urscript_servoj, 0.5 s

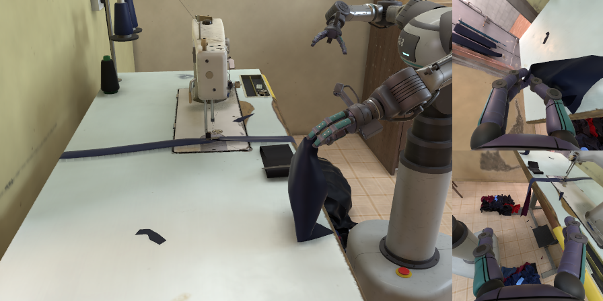R joints 123 101 59 129 -46 -48 17, 269 -194 896, 34 83 -44, 93 -24 26, 83, tips 0 -50 96, 8 49 97, -8 49 97. L joints 119 61 31 49 -13 -10 -16, 485 542 922, 90 27 -36, -15 -58 -80, 0, tips 0 3 97, 8 -5 98, -8 -2 97. Torso joints 198. Camera 668 1215 1232, -5 -90 -43, -100 6 -1
servoj([2.1479, 1.7695, 1.0220, 2.2601, -0.8026, -0.8371, 0.3020]) # right
rq_move(0) # right
set_thumb([0.000, -0.050, 0.096]) # right
set_index([0.008, 0.049, 0.097]) # right
set_middle([-0.008, 0.049, 0.097]) # right
servoj([2.0847, 1.0707, 0.5388, 0.8496, -0.2217, -0.1745, -0.2781]) # left
rq_move(255) # left
set_thumb([0.000, 0.003, 0.097]) # left
set_index([0.008, -0.005, 0.098]) # left
set_middle([-0.008, -0.002, 0.097]) # left
set_torso([0.198])

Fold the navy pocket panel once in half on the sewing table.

servoj([1.8771, 1.0665, 0.7548, 0.7557, -0.1733, -0.1117, -0.3528]) # left
set_thumb([0.000, -0.004, 0.094]) # left
set_index([0.008, 0.001, 0.096]) # left
set_middle([-0.008, 0.002, 0.095]) # left
